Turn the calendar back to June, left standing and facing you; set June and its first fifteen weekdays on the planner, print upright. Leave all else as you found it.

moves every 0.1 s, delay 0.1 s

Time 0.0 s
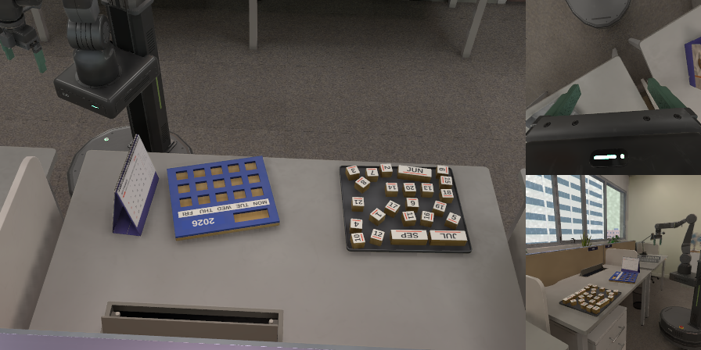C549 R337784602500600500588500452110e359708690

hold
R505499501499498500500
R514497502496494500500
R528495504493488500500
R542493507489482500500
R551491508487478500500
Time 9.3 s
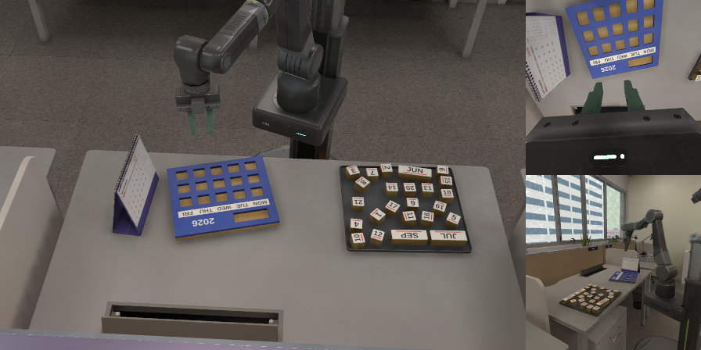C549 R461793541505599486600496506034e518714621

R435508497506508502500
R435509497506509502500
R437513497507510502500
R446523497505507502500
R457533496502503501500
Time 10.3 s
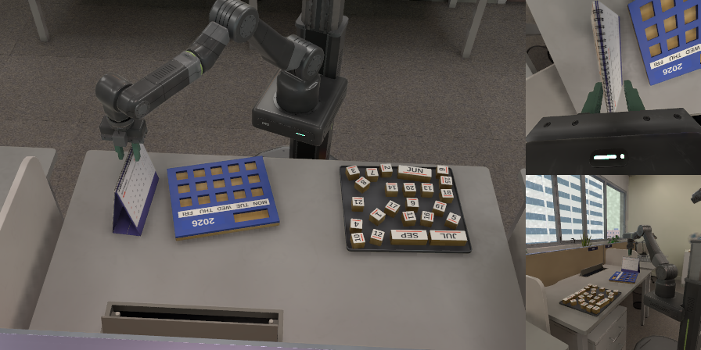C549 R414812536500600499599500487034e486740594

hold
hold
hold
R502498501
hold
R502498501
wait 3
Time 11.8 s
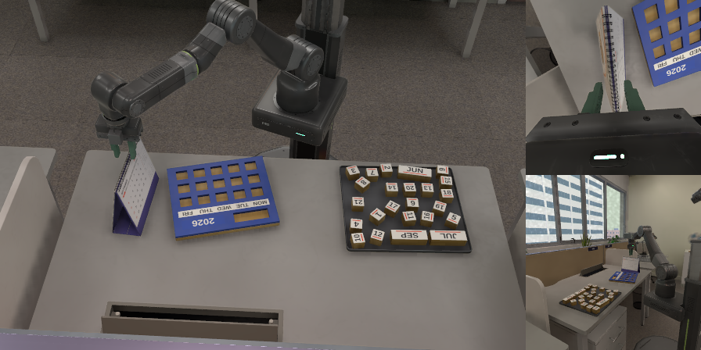C549 R411812538500600500599500486034e484741595

R501509500
R501518500
R501517501
R501511501499500500474
R501505501
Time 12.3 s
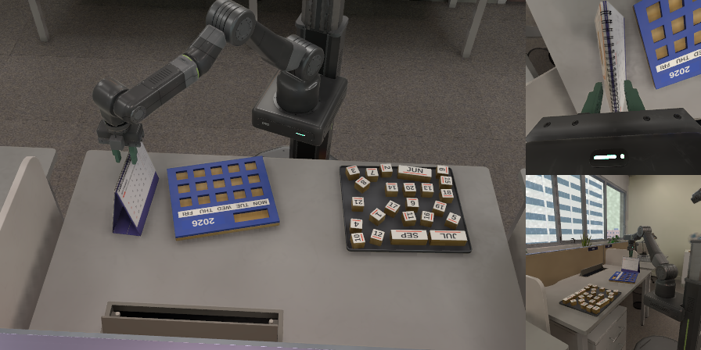C549 R411818538500600500599500486034e483742594

hold
hold
hold
hold
hold
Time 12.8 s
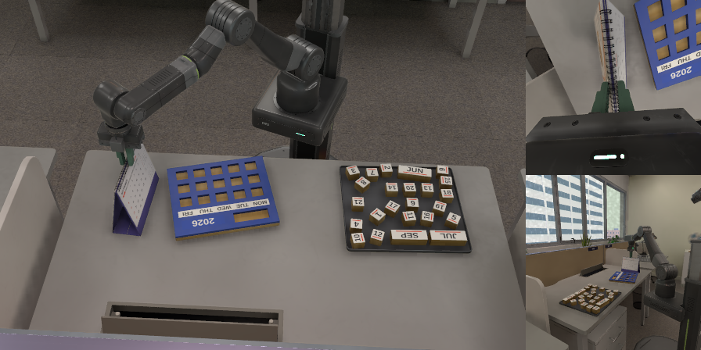C549 R411819538500600499599500486013e483742594

R501495502500503500494
R500490505500506500500
R498482508500511500500
R497477511500516500500
R496478514500521500500
R495483517500525501500
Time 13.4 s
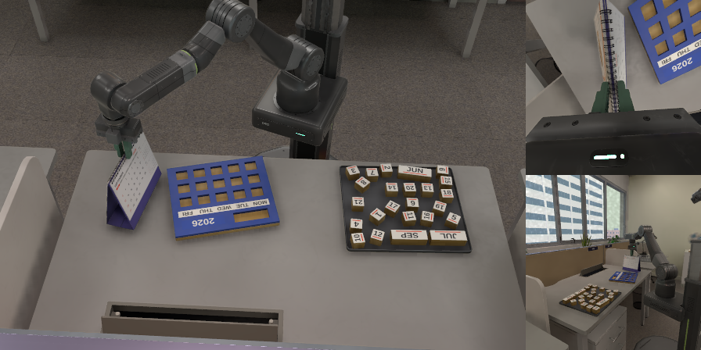C549 R410811542500600500594500466013e483739597

R495491519500529500500
R494496521500531500500
R493498521500532500500
R494499521500532500500
R494499521500532500500
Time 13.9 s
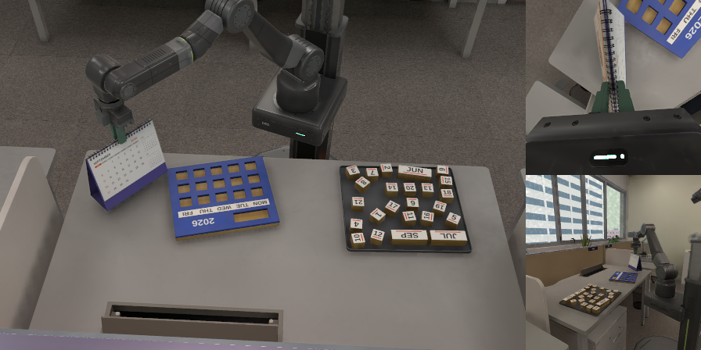C549 R406808551500600500565500424013e483737602

R494500521500532500500
R494505520500530500500
R495512518500528500500
R496517517500526500500
R496517516500525500500
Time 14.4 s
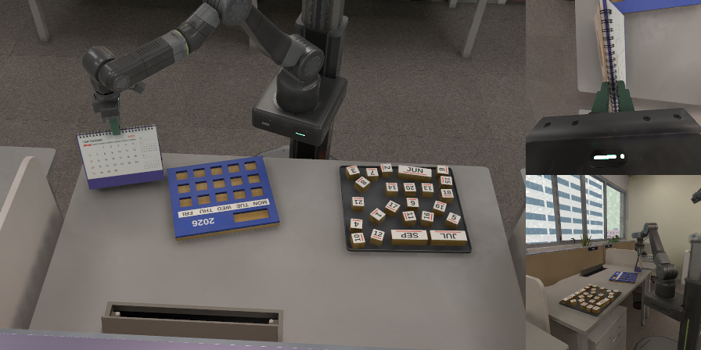C549 R402812562500600500512499401013e481735607

R495510517500526500500
R495503518501526500500
R497500514500520500500
R499501508500512500500
R500502504500505500500
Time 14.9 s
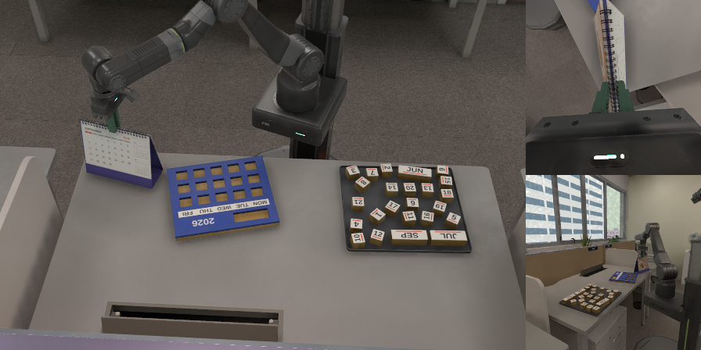C549 R398817571500600500464500407013e479735610

R501503501
R502503500
R502503500500500501521
hold
hold
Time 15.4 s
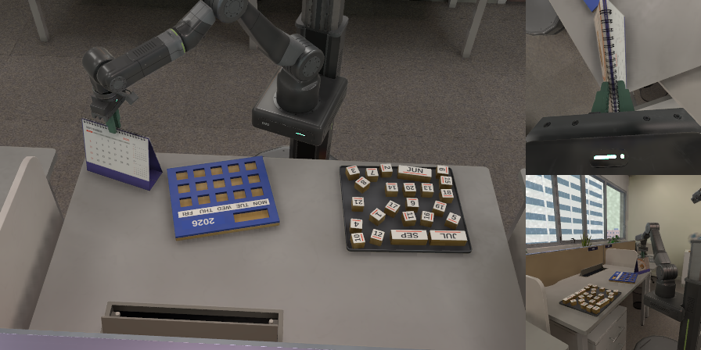C549 R398819571499600500462500408013e479735610

hold
hold
R501499501
hold
hold
hold
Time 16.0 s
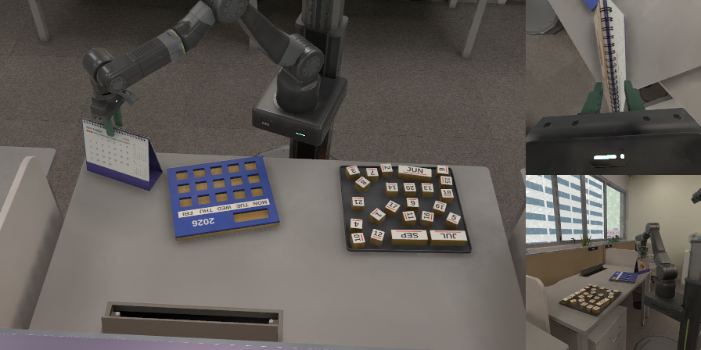C549 R398820571500600500462500408034e478735610

R502495500
R502490501
R502484503499501500500
R503480507497503499540
R504479515491508498540
